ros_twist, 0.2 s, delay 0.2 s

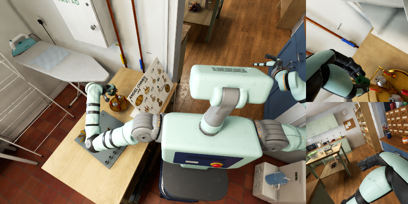R 435 -323 1301, 71 60 -37, 65 -76 3, 81, tips 13 -10 103, 18 89 104, 3 90 105. L 337 531 1071, 11 10 -99, -92 39 -6, 13, tips 13 -27 105, 20 -51 105, 5 -53 105. Base. Camera -234 143 1871, 54 11 -83, 11 -99 -6

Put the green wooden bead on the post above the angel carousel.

right_twist: {linear: {x: 0.004, y: 0.000, z: -0.001}, angular: {x: 0.00, y: 0.00, z: 0.00}}
right_gripper: {position: 0.081}
right_thumb: {thumb_x: 0.000, thumb_y: 0.000, thumb_z: 0.000}
right_index: {index_x: 0.000, index_y: 0.000, index_z: 0.000}
right_middle: {middle_x: 0.000, middle_y: 0.000, middle_z: 0.000}
left_twist: {linear: {x: 0.055, y: 0.021, z: -0.011}, angular: {x: -0.11, y: 0.15, z: 0.01}}
left_gripper: {position: 0.000}
left_thumb: {thumb_x: 0.000, thumb_y: 0.000, thumb_z: 0.000}
left_index: {index_x: 0.000, index_y: 0.000, index_z: 0.000}
left_middle: {middle_x: 0.000, middle_y: 0.000, middle_z: 0.000}
cmd_vel: {linear: {x: 0.000, y: 0.000}, angular: {z: 0.00}}
